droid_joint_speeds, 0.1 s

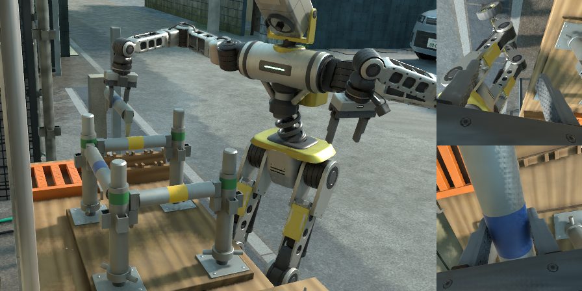R joints 71 108 -76 107 91 -79 -63, 290 -544 338, 9 -6 -99, -89 44 -11, 42. L joints 110 93 -89 131 -62 104 -80, 249 316 432, -14 -22 -97, 84 -54 0, 70. Torso joints 413. Base. Camera 1379 800 814, -74 -58 -34, -64 77 6

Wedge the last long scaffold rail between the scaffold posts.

[0.08, -0.29, 0.54, 0.35, 0.15, -0.70, 0.61, 0.71, 0.00, -0.01, 0.00, 0.00, 0.00, 0.00, 0.00, 0.37, 0.000, 0.000, 0.000, 0.00]
